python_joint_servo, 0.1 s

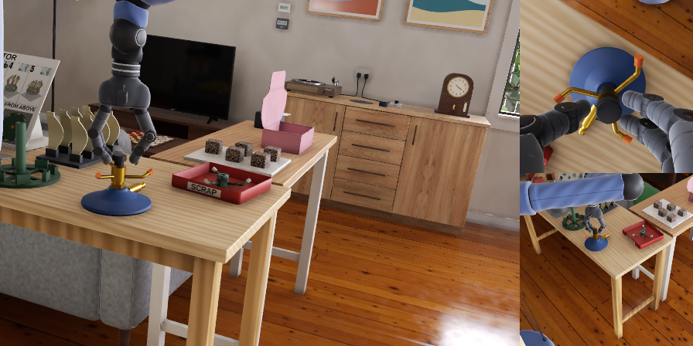R joints 66 97 -86 119 -71 -7 55, 421 -666 121, 0 0 -100, 56 83 0, 36, tips 0 -30 176, 15 28 178, -15 29 178. Torso joints 801. Base. Camera -625 -103 431, 70 -67 -26, -66 -74 12
arm.servo_j([1.149, 1.700, -1.495, 2.085, -1.242, -0.123, 0.967])
arm.gripper.move(0.036)
arm.move_thumb(0.000, -0.030, 0.176)
arm.move_index(0.015, 0.028, 0.178)
arm.move_middle(-0.015, 0.029, 0.178)
torso.move(0.801)
base.move(0.000, 0.000, 0.000)

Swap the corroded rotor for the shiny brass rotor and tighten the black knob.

arm.servo_j([1.150, 1.699, -1.495, 2.086, -1.241, -0.129, 0.558])
arm.gripper.move(0.037)
arm.move_thumb(0.000, -0.031, 0.176)
